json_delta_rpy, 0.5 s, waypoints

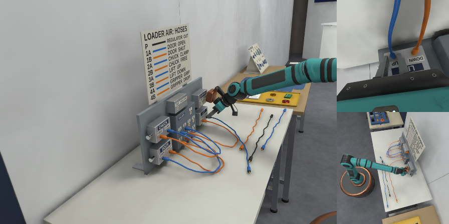R 868 -11 73, 69 17 -70, -23 97 1, 24. Camera 63 1135 650, 66 -66 -36, -73 -68 -8

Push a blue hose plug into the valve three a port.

{"arm": {"position": {"x": -69.9, "y": 27.4, "z": 37.3}, "rotation": {"roll": -0.2, "pitch": 0.0, "yaw": 17.8}}}
